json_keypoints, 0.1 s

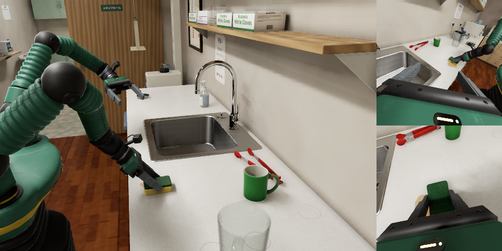R 513 -87 939, 64 -7 -76, -11 -99 0, 60. L 497 321 1136, 38 -83 -41, -91 -42 1, 110. Base. Camera 353 -990 1499, 28 89 -36, 95 -31 -3
{"right": {"points": [436.6, -79.1, 1030.7, 517.7, -47.7, 938.9, 509.2, -127.1, 939.0]}, "left": {"points": [451.3, 421.0, 1185.0, 437.7, 293.9, 1137.2, 555.8, 348.4, 1135.5]}, "base": [0.0, 0.0, 0.000]}

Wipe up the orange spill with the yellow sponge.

{"right": {"points": [439.1, -51.4, 1028.4, 519.1, -29.3, 936.6, 512.8, -89.3, 936.5]}, "left": {"points": [451.1, 421.0, 1184.8, 437.5, 294.0, 1137.0, 555.6, 348.4, 1135.4]}}
